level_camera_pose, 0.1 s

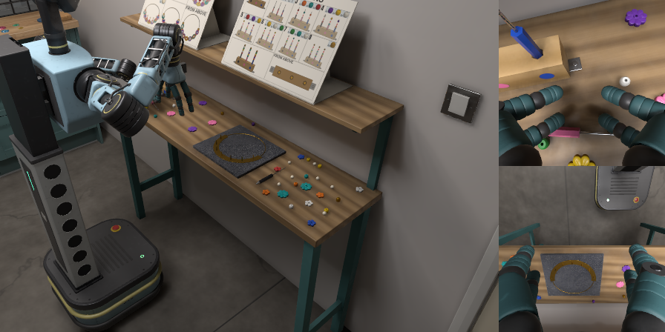R -238 635 1234, -1 100 0, -68 0 74, 112, tips 19 -66 131, 19 66 131, -19 66 131, -19 -66 131. L -394 875 1755, 52 76 39, 51 9 -85, 39, tips 19 28 112, 19 -27 112, -19 -28 112, -19 27 112. Base. Camera 1706, 0 58 81, 100 -1 0
R441659558499600500432500574112t500500500i500500500m500500500r500500500 L402719689552576539551509415039t500500500i500500500m500500500r500500500 B500500500

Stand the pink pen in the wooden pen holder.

R441659559 L400717687549580533523525406040i500499501
